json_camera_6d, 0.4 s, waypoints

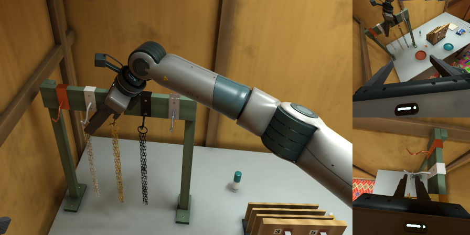R -218 19 924, -60 55 57, 16 -62 77, 28. L -199 189 504, 26 10 96, 87 41 -27, 128. Camera 1808, 3 -77 -64
{"right": {"position": [-0.218, 0.019, 0.924], "rotation": [-0.782, -0.553, -0.288, 0.157, -0.623, 0.767], "gripper": 0.028}, "left": {"position": [-0.199, 0.189, 0.504], "rotation": [0.419, -0.908, -0.021, 0.871, 0.408, -0.274], "gripper": 0.128}}

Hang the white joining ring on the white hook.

{"right": {"position": [-0.200, 0.003, 0.906], "rotation": [-0.782, -0.553, -0.289, 0.157, -0.623, 0.767], "gripper": 0.028}, "left": {"position": [-0.199, 0.189, 0.504], "rotation": [0.420, -0.907, -0.021, 0.871, 0.409, -0.273], "gripper": 0.128}}
